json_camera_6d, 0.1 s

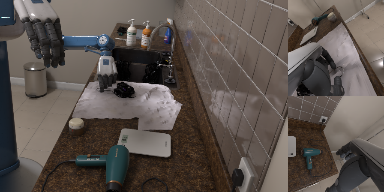R -314 -138 943, -10 90 43, 69 37 -62, 136, tips 21 -15 175, 30 148 177, 6 149 178, -18 150 173, -40 147 146. L -240 -32 1679, -9 90 42, -16 -43 89, 15, tips 25 -41 154, 25 -91 156, 9 -63 91, -14 -60 81, -31 -58 74. Camera 721, 10 -90 -43
{"right": {"position": [-0.314, -0.138, 0.943], "rotation": [0.717, -0.230, 0.658, 0.689, 0.374, -0.620], "gripper": 0.136, "thumb": [0.021, -0.015, 0.175], "index": [0.030, 0.148, 0.177], "middle": [0.006, 0.149, 0.178], "ring": [-0.018, 0.150, 0.173], "little": [-0.040, 0.147, 0.146]}, "left": {"position": [-0.240, -0.032, 1.679], "rotation": [-0.983, -0.016, -0.185, -0.160, -0.434, 0.887], "gripper": 0.015, "thumb": [0.025, -0.041, 0.154], "index": [0.025, -0.091, 0.156], "middle": [0.009, -0.063, 0.091], "ring": [-0.014, -0.060, 0.081], "little": [-0.031, -0.058, 0.074]}}

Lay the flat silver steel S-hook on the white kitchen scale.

{"right": {"position": [-0.315, -0.138, 0.943], "rotation": [0.717, -0.232, 0.657, 0.689, 0.373, -0.621], "gripper": 0.136, "thumb": [0.021, -0.015, 0.175], "index": [0.030, 0.148, 0.177], "middle": [0.006, 0.149, 0.178], "ring": [-0.018, 0.150, 0.173], "little": [-0.040, 0.147, 0.146]}, "left": {"position": [-0.247, -0.046, 1.671], "rotation": [-0.982, -0.017, -0.186, -0.160, -0.434, 0.887], "gripper": 0.000, "thumb": [0.025, -0.045, 0.153], "index": [0.026, -0.086, 0.154], "middle": [0.009, -0.063, 0.093], "ring": [-0.014, -0.060, 0.083], "little": [-0.030, -0.057, 0.076]}}
